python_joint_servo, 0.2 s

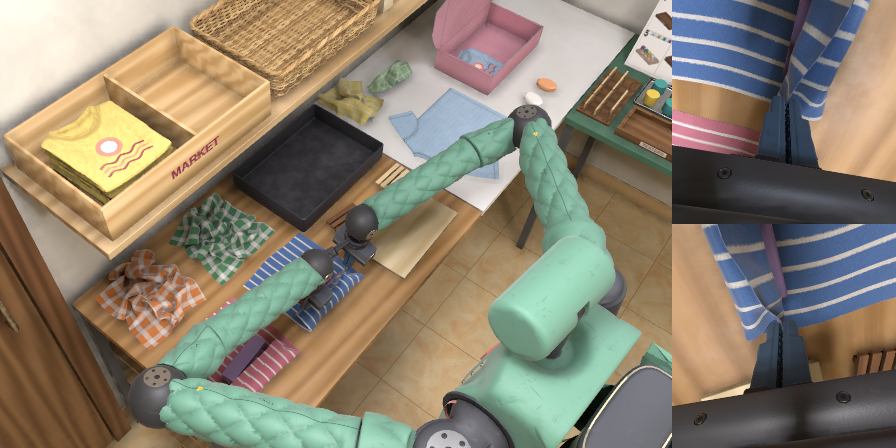R joints 84 49 -103 122 68 -75 -16, 651 -162 870, 15 1 -99, 99 6 15, 2. L joints 87 32 -106 118 70 -76 4, 642 17 870, 15 1 -99, -99 -6 -15, 2. Torso joints 696. Base. Camera -25 700 2474, 39 -46 -80, -73 -68 4
right.servo_j([1.469, 0.848, -1.798, 2.132, 1.189, -1.305, -0.279])
right.gripper.move(0.002)
left.servo_j([1.514, 0.555, -1.844, 2.061, 1.214, -1.335, 0.070])
left.gripper.move(0.002)
torso.move(0.696)
base.move(0.000, 0.000, 0.000)

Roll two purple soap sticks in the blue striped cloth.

right.servo_j([1.473, 0.822, -1.785, 2.062, 1.347, -1.344, -0.359])
right.gripper.move(0.000)
left.servo_j([1.501, 0.554, -1.815, 1.996, 1.367, -1.337, -0.030])
left.gripper.move(0.000)
